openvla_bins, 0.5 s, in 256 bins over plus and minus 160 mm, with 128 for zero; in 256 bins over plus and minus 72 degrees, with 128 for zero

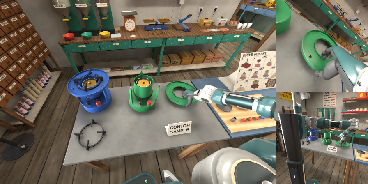R 339 65 742, 0 67 74, -3 -74 67, 53, tips 15 15 125, 23 83 126, 6 83 125, -10 40 59, -21 40 54. Base. Head -23 48. Camera 643, 0 -67 -74

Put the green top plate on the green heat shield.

128 127 127 129 128 128 101 128 128 128 128 128 128 128 128 128 128 129 126 128 129 127 128 128 128 128 128
